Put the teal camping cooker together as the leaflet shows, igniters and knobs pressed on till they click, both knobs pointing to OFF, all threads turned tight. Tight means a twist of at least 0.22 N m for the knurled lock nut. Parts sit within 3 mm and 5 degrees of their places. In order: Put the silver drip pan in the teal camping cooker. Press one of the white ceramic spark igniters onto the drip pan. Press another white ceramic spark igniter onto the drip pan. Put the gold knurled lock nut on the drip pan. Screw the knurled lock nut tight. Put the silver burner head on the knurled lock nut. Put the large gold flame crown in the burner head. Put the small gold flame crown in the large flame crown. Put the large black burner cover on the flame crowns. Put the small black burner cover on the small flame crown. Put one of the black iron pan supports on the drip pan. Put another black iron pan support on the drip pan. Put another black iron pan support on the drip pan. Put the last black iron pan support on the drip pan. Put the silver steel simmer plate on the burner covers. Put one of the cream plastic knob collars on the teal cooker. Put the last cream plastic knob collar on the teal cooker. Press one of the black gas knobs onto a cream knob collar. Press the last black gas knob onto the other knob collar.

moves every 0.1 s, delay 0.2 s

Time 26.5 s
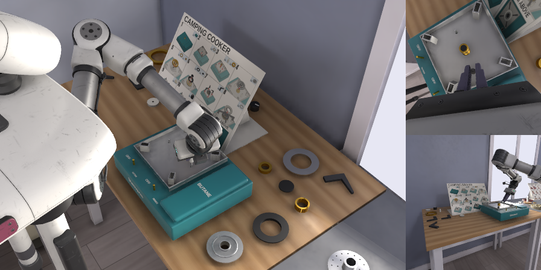C544 R487741483482587547594501534011e429660505

R500508500
R500508500
hold
hold
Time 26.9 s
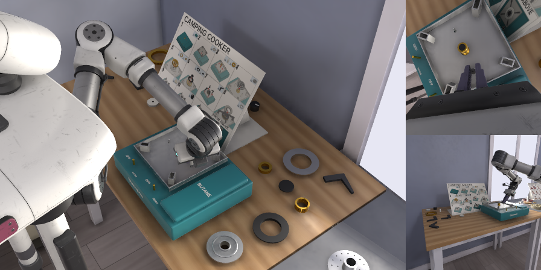C544 R487744483482586547594501534011e430661505

hold
R500505500
R500510500
R500511500
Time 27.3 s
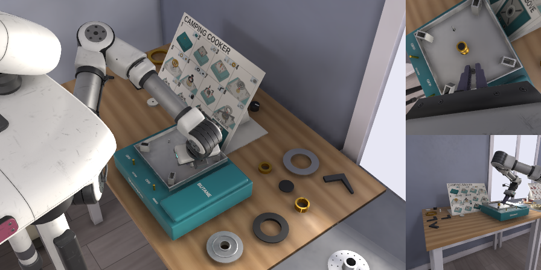C544 R487746483482586547594501534011e430662506

R500510500
hold
hold
R500508500
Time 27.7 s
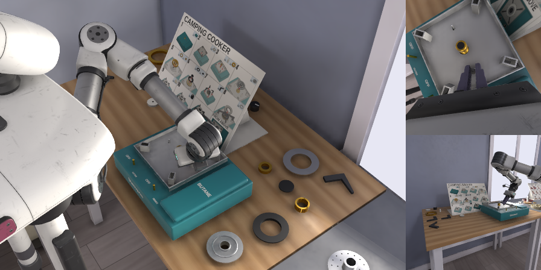C544 R487746483482586548594500535011e432663506

R500506500
R500505500
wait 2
R500502500
R500499500
hold
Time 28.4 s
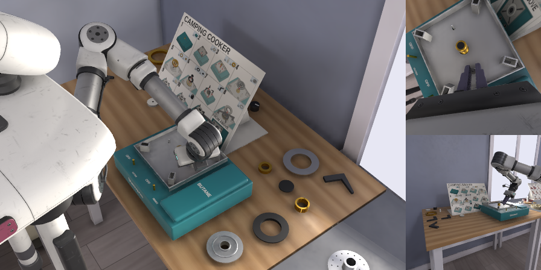C544 R487746483482586548594501535011e431663506

hold
R500500500
R500501500500500500512
hold
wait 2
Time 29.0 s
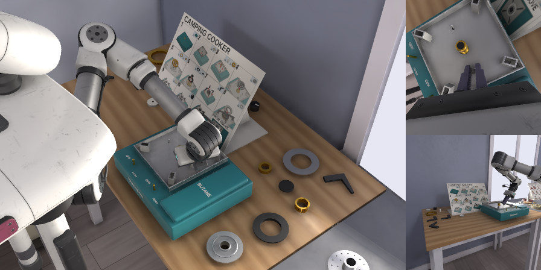C544 R487746483482586547594501535011e431662506

hold
hold
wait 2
R501489500
R500479501
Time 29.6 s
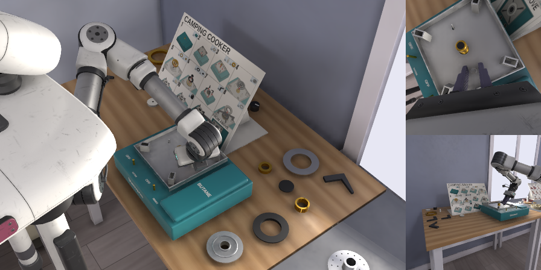C544 R487747483482586547594501535023e431663506

R496478510
R492483521499500500500e470493497
R488486532e459501499
R485488540499500499500e452516501
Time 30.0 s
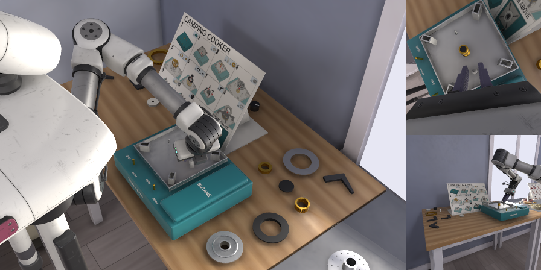C544 R486739486482586547594501534023e423658504

R483489545498500499500e450517498
R482489549e453510493
R481488550499500500500
R481489550499500499500
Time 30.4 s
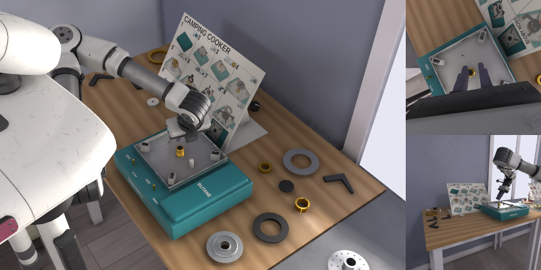C544 R480734503483588544594501534023e404663503

R481489551498500499500
R481489551
R481489550499500500500
R481489550499500500500
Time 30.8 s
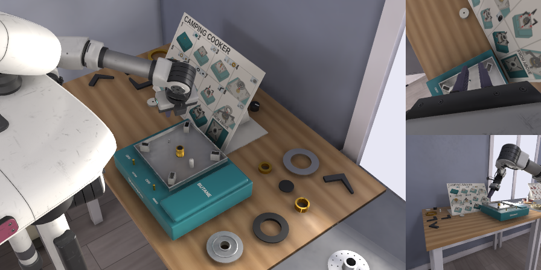C544 R472729524484589542594500534023e391664498

R482489550498500499500
R481489550498500499500
R481489550498500499500e496508501
R481489550
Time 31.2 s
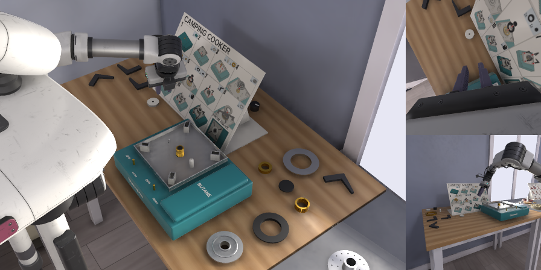C544 R463725544485591539594500534023e386665496

R482490550499500499500
R482489550499500499500
R481489551498500500500
R482489550498500500500
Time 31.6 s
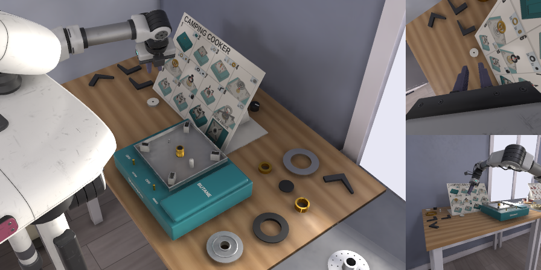C544 R455720565487592537594500534023e387668497

R482490550
R482490550499500499500
R483492549
R485495545499500500500
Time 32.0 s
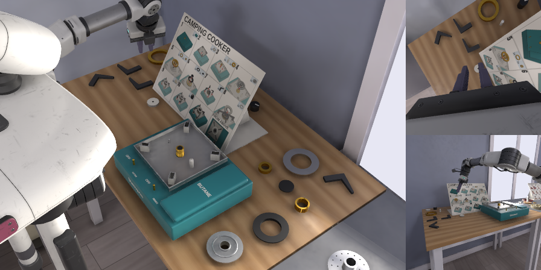C544 R447715586487593534594500534023e394669501

R489500535499500500500
R492505524
R496505512
hold
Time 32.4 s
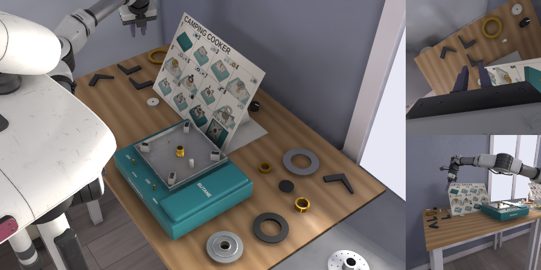C544 R440714603488594532594500534023e406673506

hold
hold
hold
B507505506
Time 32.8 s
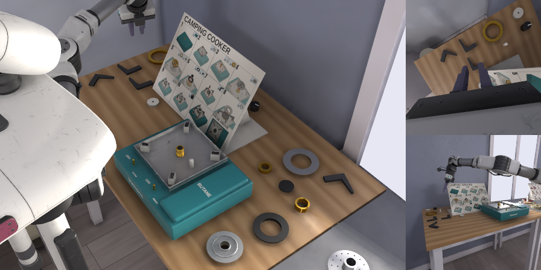C544 R439715605488594532594500534023e406673506

B519513517
R500502502 B532522529
B542528537
B547532541
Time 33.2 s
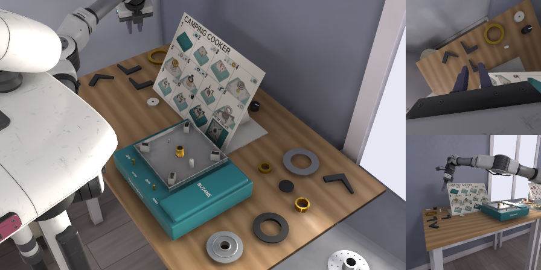C544 R434714611487594533593500537023e402673515

B546532541
B541528537
B531521529
B518512517
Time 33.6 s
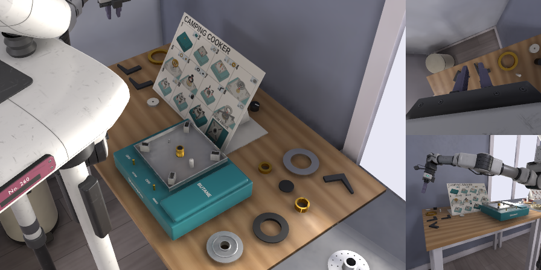C544 R413715636484594531589500546023e392673533

hold
hold
hold
hold
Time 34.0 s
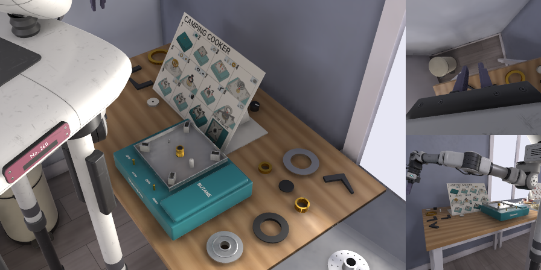C544 R399715648483594529586500551023e385673544

hold
hold
hold
R508505499498496499511
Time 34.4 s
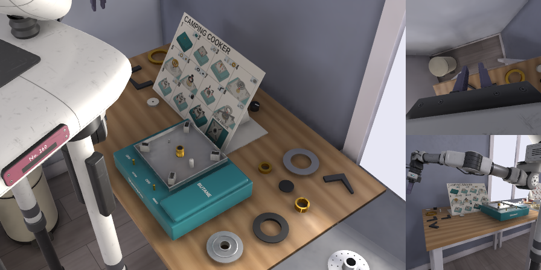C544 R400715647482594530586500551023e386673544

R518510498496492498500
R528515495495488496500
R533518491494485495500
R536520489494483495500
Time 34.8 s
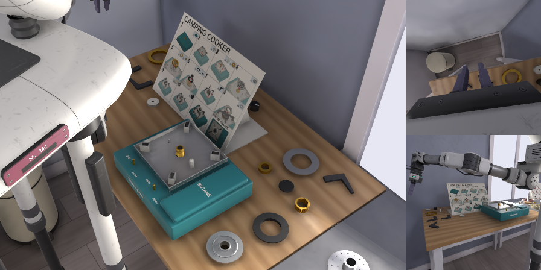C544 R406718646483596524580500559030e391674546

R538520489494482495500
R539520489494482494500
R539520489494482493500
R539520489495483493500
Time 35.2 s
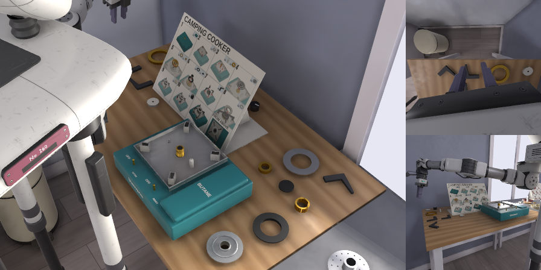C544 R422727642486598511563500578034e401679550

R539520489495483493500
R540520490496483492500
R540520490497482491500
R540520490497482491500
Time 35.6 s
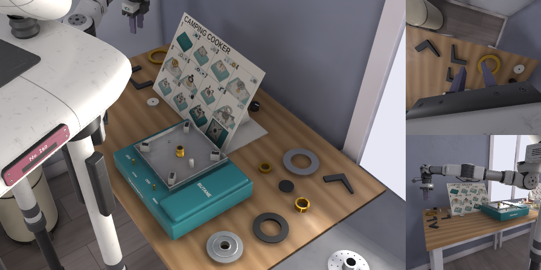C544 R436734638494600503544500590034e407682552

R540519490497483492500
R540520491498483492500
R540520491499483491500
R539521491500483491500
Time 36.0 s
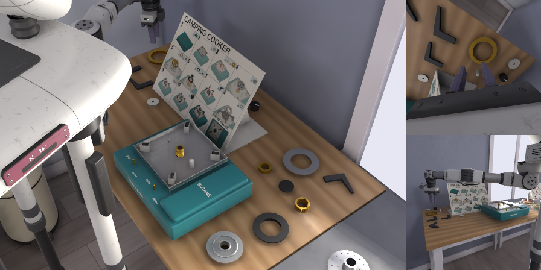C544 R455743634508600498517500599034e412689554

R536522492500484492500
R528521494500488494500
R519519496500492495500
R509511498
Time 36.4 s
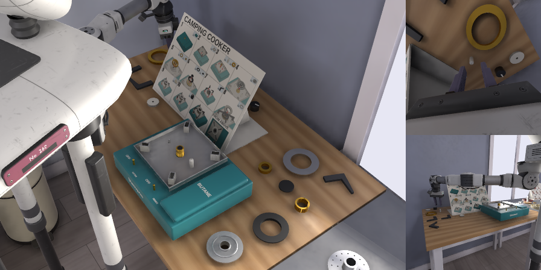C544 R470752631518598501495500600034e412695554

hold
hold
hold
R498507500
R497513499
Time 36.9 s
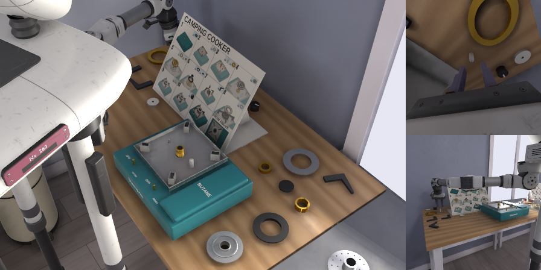C544 R472755630521598502492500600034e412697554

R498518499
R499517499
R500517500
R500514500
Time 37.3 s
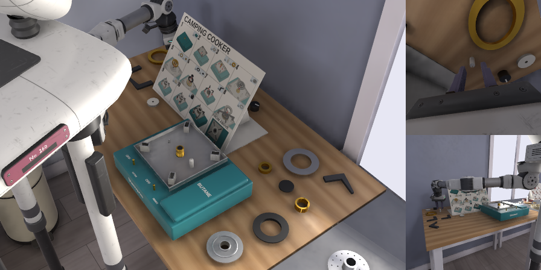C544 R472761630521598502492500600034e411700553

R500509500
hold
hold
R500500500500500500466
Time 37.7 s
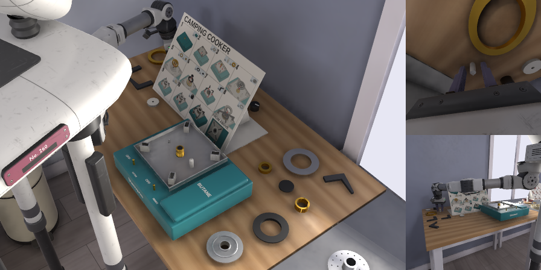C544 R471765630521598502492500600034e411702553

hold
hold
hold
hold
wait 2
